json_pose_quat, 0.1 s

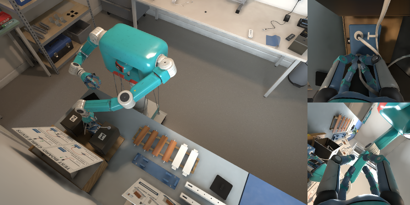R 291 -122 289, 9 99 -13, 18 11 98, 30, tips 0 -22 123, 22 0 123, 0 22 123, -21 0 123. L 483 -67 107, 1 5 -100, 72 70 4, 4, tips 0 11 122, 10 0 122, 0 -7 120, -7 0 121. Base. Camera 773 596 1337, -46 -26 -85, -51 86 2
{"right": {"position": [0.291, -0.122, 0.289], "rotation": [0.025, -0.098, -0.744, -0.660], "gripper": 0.030, "thumb": [0.000, -0.022, 0.123], "index": [0.022, 0.000, 0.123], "middle": [0.000, 0.022, 0.123], "ring": [-0.021, 0.000, 0.123]}, "left": {"position": [0.483, -0.067, 0.107], "rotation": [0.005, -0.389, -0.921, -0.024], "gripper": 0.004, "thumb": [0.000, 0.011, 0.122], "index": [0.010, 0.000, 0.122], "middle": [0.000, -0.007, 0.120], "ring": [-0.007, 0.000, 0.121]}, "base": [0.000, 0.000, 0.000]}

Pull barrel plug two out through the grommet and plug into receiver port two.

{"right": {"thumb": [0.000, -0.022, 0.122], "ring": [-0.022, 0.000, 0.123]}, "left": {"position": [0.484, -0.067, 0.107], "gripper": 0.053, "thumb": [0.000, 0.036, 0.123], "index": [0.036, 0.000, 0.123], "middle": [0.000, -0.037, 0.123], "ring": [-0.037, 0.000, 0.123]}}
